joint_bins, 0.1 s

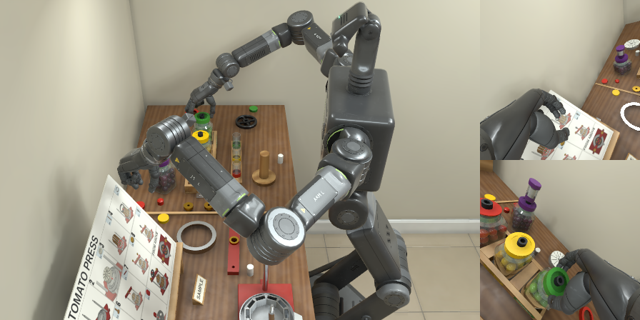R joints 101 64 -119 98 81 -34 17, 512 -321 141, 0 0 -100, 92 38 0, 52, tips 15 13 124, 24 80 125, 6 81 125, -11 43 55, -22 42 51. L joints 96 65 -67 93 88 -81 9, 498 349 387, 0 0 -100, -94 34 0, 26, tips 14 -26 124, 24 -67 125, 6 -67 125, -10 -40 66, -22 -39 60. Torso joints 388. Base. Camera 132 1196 1191, 12 -77 -63, -99 -15 0

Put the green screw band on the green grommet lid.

126 127 131 134 105 115 167 99 128 126 129 129 129 128 128 129 128 128 128 128 128 128 128 128 128 128 128 128 128 128 70 128 128 128 128 128 128 128 128 128 128 128 128 128 128 128 128 128 128 128
